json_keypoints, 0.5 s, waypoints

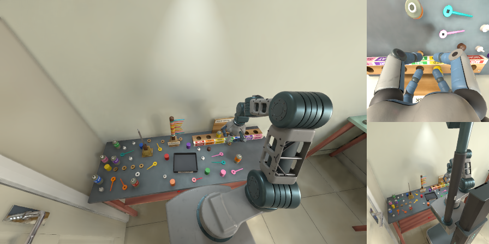R 424 -259 113, 8 -1 -100, 79 62 6, 42, tips 0 -31 157, 31 0 157, 0 31 157, -31 0 157. Base. Camera 18 145 788, 66 -16 -73, -23 -97 0
{"arm": {"points": [414.1, -257.3, 232.4, 399.4, -278.1, 111.1, 448.4, -239.7, 114.6], "thumb": [0.0, -30.9, 157.0], "index": [30.6, 0.0, 157.2], "middle": [0.0, 30.5, 157.1], "ring": [-31.4, 0.0, 157.1]}, "base": [0.0, 0.0, 0.000]}

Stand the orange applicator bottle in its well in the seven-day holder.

{"arm": {"points": [297.7, -272.8, 228.0, 283.3, -293.7, 106.7, 331.4, -254.2, 110.2], "index": [30.7, 0.0, 157.1], "middle": [0.0, 29.8, 157.0], "ring": [-31.5, 0.0, 157.0]}}
